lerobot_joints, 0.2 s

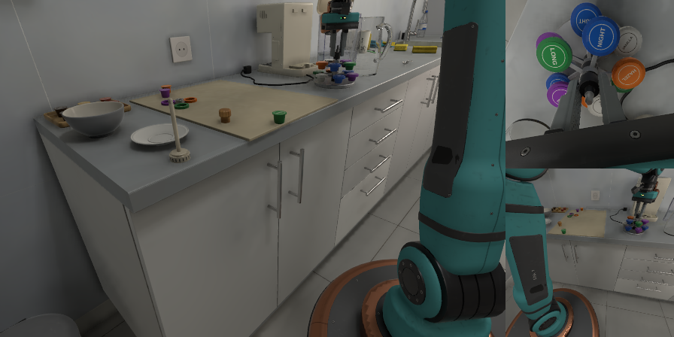R joints 47 9 89 0 82 -2, 532 -509 959, 0 0 -100, 71 71 0, 21. Camera 109 511 1085, 55 -69 -47, -79 -61 -3
{"j1.pos": 47.1, "j2.pos": 9.4, "j3.pos": 88.8, "j4.pos": -0.2, "j5.pos": 81.7, "j6.pos": -1.9, "grip.pos": 19}

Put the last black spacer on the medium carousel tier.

{"j1.pos": 47.1, "j2.pos": 9.4, "j3.pos": 89.2, "j4.pos": -0.2, "j5.pos": 81.4, "j6.pos": -1.9, "grip.pos": 30}
